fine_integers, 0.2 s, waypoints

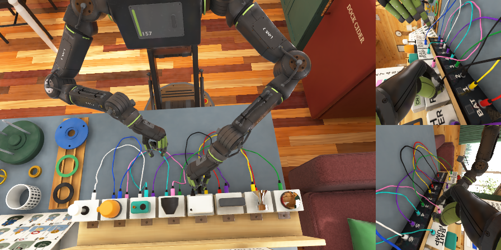R 482 -42 168, 73 0 -68, 0 100 -1, 12, tips 15 28 124, 15 66 125, 6 43 74, -10 40 66, -22 39 59. L 607 101 151, 70 0 -71, 0 100 1, 1, tips 14 -35 124, 16 -56 125, 7 -45 63, -10 -43 56, -22 -42 51. Base. Camera 706 96 988, -37 -2 -93, 5 100 -4
48204,-4198,16847,-70,23184,-40,1159,1491,2810,12420,1513,6604,12515,641,4335,7415,-957,3994,6624,-2163,3947,5911,60745,10101,15055,43,23646,58,79,1445,-3470,12416,1607,-5634,12489,695,-4464,6286,-1014,-4302,5600,-2222,-4183,5094,0,0,0

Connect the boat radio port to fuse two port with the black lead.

48276,-4181,16816,-76,23187,-52,1154,1483,2809,12416,1490,6595,12512,630,4353,7418,-961,3994,6635,-2127,3961,5863,61473,10308,15052,24,23611,70,0,1841,-6433,11124,2218,-2823,11063,688,-4516,6235,-1025,-4307,5618,-2183,-4136,5150,14,-5,-5
